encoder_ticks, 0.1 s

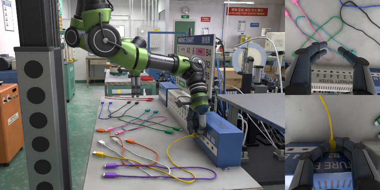R joints -12 1 79 -37 -86 -80, 445 -203 58, -2 5 -100, -11 99 5, 9, tips 0 -13 144, 12 14 146, -12 13 146. L joints -36 -24 113 -34 -112 -60, 257 160 133, 0 0 -100, 0 100 0, 27, tips 0 22 146, 12 -21 146, -12 -22 146. Torso joints 816. Base. Camera 147 -1000 383, 12 97 -22, 99 -13 0
1912,2056,2945,1630,1072,1140,9,0,-13,144,12,14,146,-12,13,146,1635,1774,3333,1665,777,1367,27,0,22,146,12,-21,146,-12,-22,146,816,0,0,2048

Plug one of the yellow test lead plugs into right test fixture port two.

1914,2073,2928,1628,1079,1142,0,0,13,129,12,-9,135,-12,-9,136,1638,1777,3331,1664,777,1364,27,0,22,145,12,-21,146,-12,-22,146,816,0,0,2048
